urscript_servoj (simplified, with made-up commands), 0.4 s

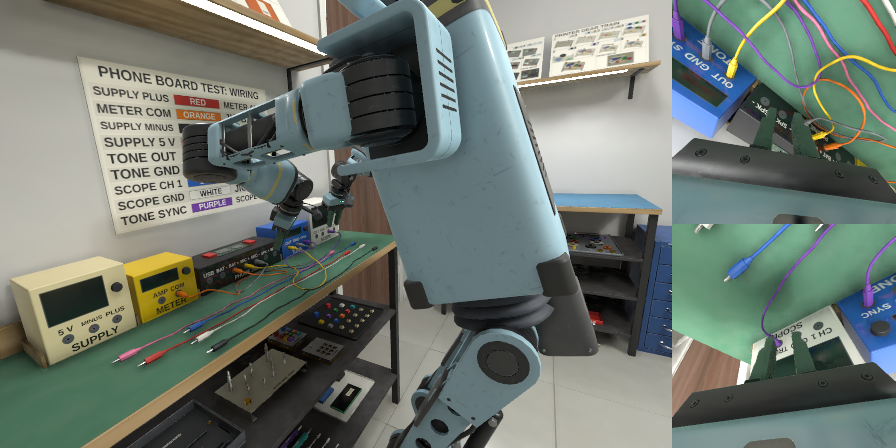R joints 113 54 -120 110 -123 62 -91, 512 -320 888, 38 -13 -92, 34 94 0, 23. L joints 101 10 -105 95 51 -73 122, 514 -18 886, 48 -4 -88, -38 89 -24, 23. Torso joints 467. Base. Camera -157 659 1143, 54 -81 -22, -84 -54 -6
right: servoj([1.9802, 0.9483, -2.0860, 1.9262, -2.1438, 1.0795, -1.5964])
right: rq_move(202)
left: servoj([1.7671, 0.1759, -1.8389, 1.6545, 0.8959, -1.2683, 2.1305])
left: rq_move(202)
set_torso([0.467])
set_base([0.000, 0.000, 0.0000])

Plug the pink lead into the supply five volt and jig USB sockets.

right: servoj([1.9532, 0.8586, -2.0526, 1.9643, -2.1557, 1.2395, -1.2803])
left: servoj([1.7854, 0.3830, -1.8547, 1.8255, 0.9159, -1.4073, 2.3019])
